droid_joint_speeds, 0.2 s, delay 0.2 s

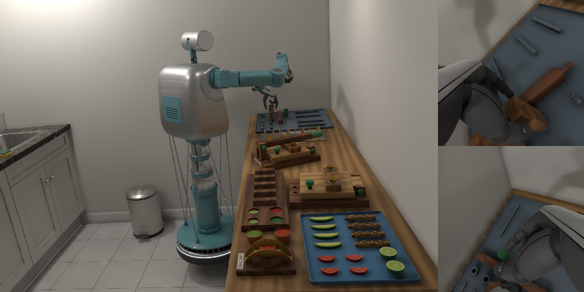R joints 85 37 -67 78 -109 66 -81, 654 -156 280, 16 76 -63, 73 -52 -44, 15, tips 15 26 124, 15 68 126, 6 44 75. L joints 79 -3 -81 49 70 -50 3, 590 -90 107, -1 0 -100, -65 76 0, 31, tips 15 -15 124, 15 -79 125, 6 -44 74. Torso joints 367. Base. Camera -1387 -1856 734, 61 73 -31, 74 -66 -11

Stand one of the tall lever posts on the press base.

[0.00, 0.00, 0.00, 0.00, 0.00, 0.00, 0.00, 0.85, 0.000, 0.000, 0.000, 0.000, 0.000, 0.000, 0.000, 0.000, 0.000, 0.00, 0.01, 0.00, 0.02, -0.01, 0.00, 0.01, 0.70, 0.000, -0.015, 0.000, 0.000, 0.011, 0.000, 0.000, 0.000, 0.000, 0.000, 0.000, 0.000, 0.00]
